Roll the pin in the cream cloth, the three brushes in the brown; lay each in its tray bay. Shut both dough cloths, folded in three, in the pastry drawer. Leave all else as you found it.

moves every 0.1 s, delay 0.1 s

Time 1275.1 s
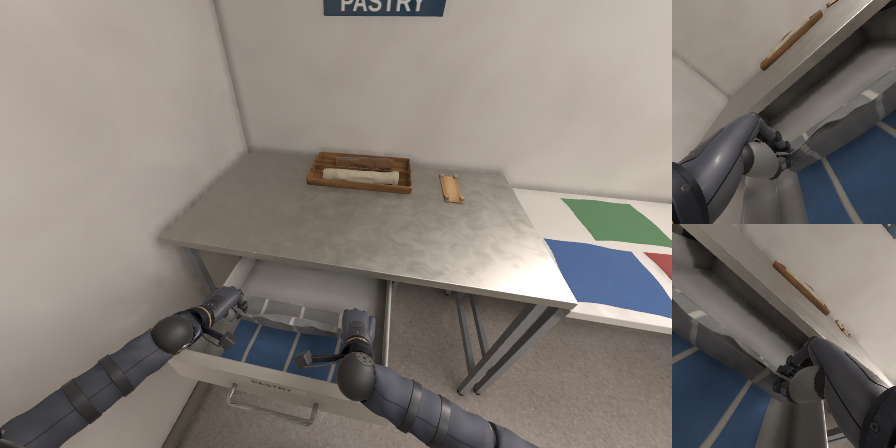C540 R511661333502596529509471595000t515536626i522551626m503551627r487548622l473549610e580627258 L437661348507596528474529408000t514461625i522449626m505448626r488453622l473452609e384607247 E511540

R498507490496499500500 L498507490497500501500
R499505493 L499505493497501501500
R499502496499500501500 L499502497
hold
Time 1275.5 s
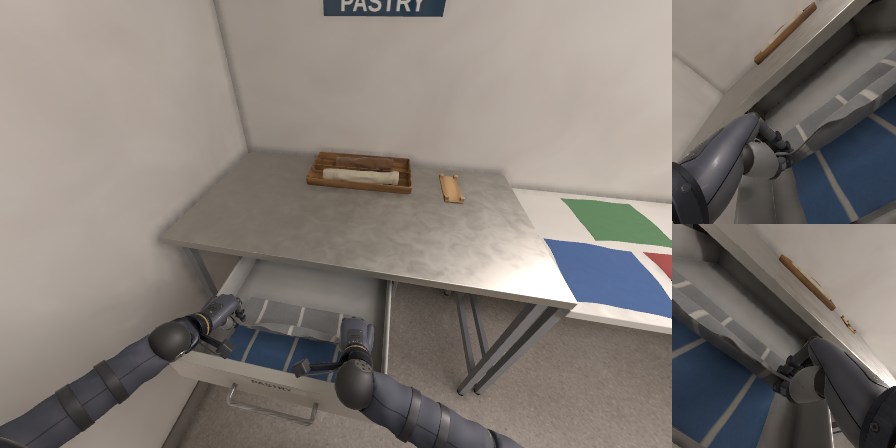C540 R510664329502597525508475597000t515536626i522551626m503551627r487548622l473549610e580628256 L436664344506597523473524407000t514461625i522449626m505448626r488453622l473452609e383605245 E511540

hold
R501500500 L500500500
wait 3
R500500499499500500500 L500500499
R500501497 L499501497499499500500
R499502496498500500500 L499502495498499501500
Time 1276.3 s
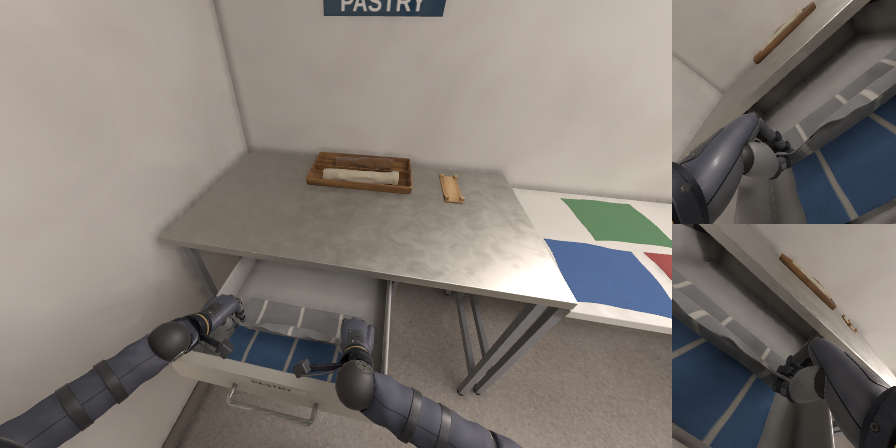C540 R510664328502597524508476597000t515536626i522551626m503551627r487548622l473549610e580628256 L436664344506597523473524407000t514461625i522449626m505448626r488453622l473452609e382605245 E511540

R499503495 L499503495498500501500
R500503495498500500500 L499503495
R500503495497500500500 L499503495498500500500
R499502496 L499502495498500501500
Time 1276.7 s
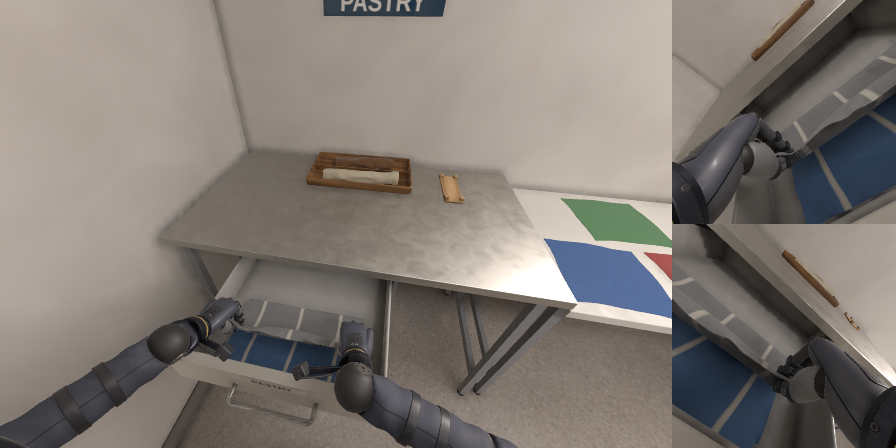C540 R510665326502598521508479597000t515536626i522551626m503551627r487548622l473549610e579628255 L436665342505598521474521406000t514461625i522449626m505448626r488453622l473452609e382605244 E511540

R499502496498500500500 L499502496498500501500
R499502495497500500500e501499502 L499503496498500501500
R499502495 L499503496498500501500
R500503496498500500500 L499503495498500500500
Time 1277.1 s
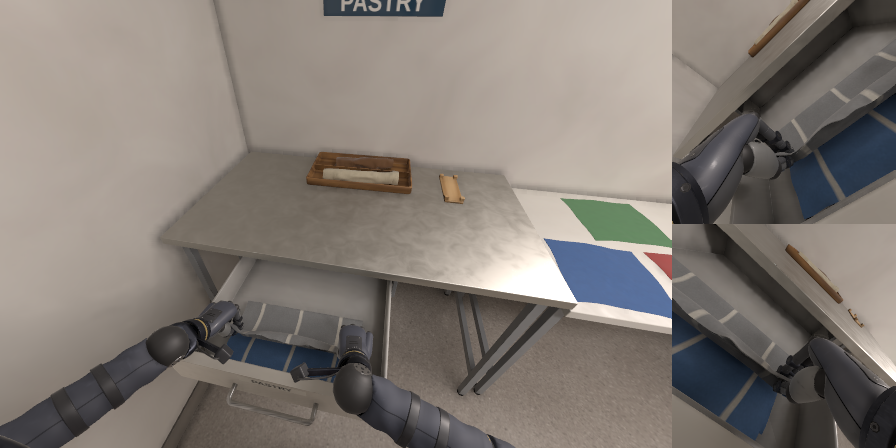C540 R509667324502598517508483598000t515536626i522551626m503551627r487548622l473549610e579628255 L435667340504598517474518405000t514461625i522449626m505448626r488453622l473452609e382604244 E511540

R500503495498500500500 L499502495498500500500
R499503496498500500500 L499502496498500501500
R499503496498500500500 L499503496498500501500
R500503496498500500500 L499503496498500501500
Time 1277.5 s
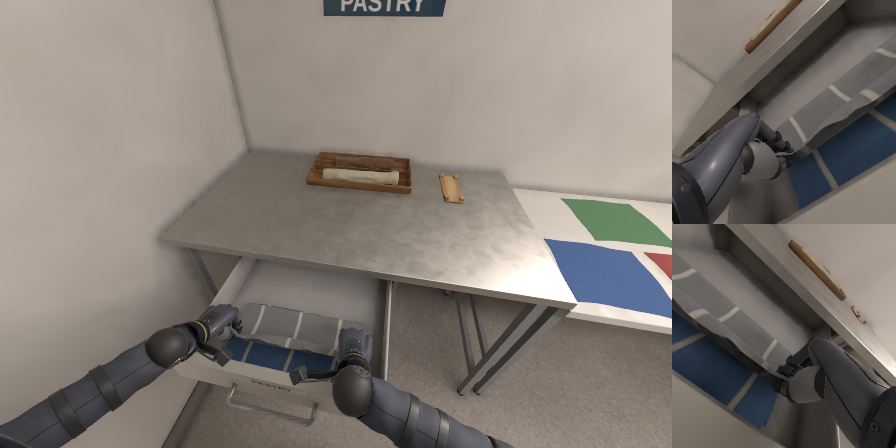C540 R509668322502599515508485599000t515536626i522551626m503551627r487548622l473549610e579629255 L435668338504599514474515405000t514461625i522449626m505448626r488453622l473452609e381603244 E511540

R499502495498500501500 L499503495498500501500
R499503495498500501500 L499503495498500500500
R500503496498500500500 L499503496498500500500
hold
